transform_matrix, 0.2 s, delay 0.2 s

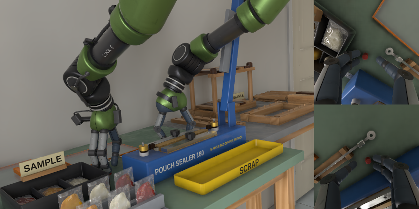R 559 -70 27, -7 -5 -100, -49 -87 8, 37, tips 0 -31 145, 12 23 147, -12 22 147. L 557 173 25, -4 6 -100, 50 -86 -7, 37, tips 0 32 145, 12 -23 147, -12 -23 147. Base. Camera -113 570 292, 75 -64 -17, -66 -75 -9
right matrix: 0.868 -0.492 -0.071 0.559 -0.496 -0.867 -0.052 -0.070 -0.036 0.080 -0.996 0.027; gripper: 0.037; thumb: 0.000 -0.031 0.145; index: 0.012 0.023 0.147; middle: -0.012 0.022 0.147
left matrix: 0.863 0.504 -0.040 0.557 0.506 -0.860 0.062 0.173 -0.003 -0.074 -0.997 0.025; gripper: 0.037; thumb: 0.000 0.032 0.145; index: 0.012 -0.023 0.147; middle: -0.012 -0.023 0.147
base: 0.000 0.000 0.000

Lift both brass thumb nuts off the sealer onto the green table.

right matrix: 0.950 -0.306 -0.058 0.548 -0.309 -0.949 -0.062 -0.072 -0.036 0.077 -0.996 0.114; gripper: 0.030; thumb: 0.000 -0.024 0.145
left matrix: 0.926 0.378 -0.029 0.547 0.379 -0.923 0.067 0.169 -0.002 -0.073 -0.997 0.112; gripper: 0.030; thumb: 0.000 0.024 0.146
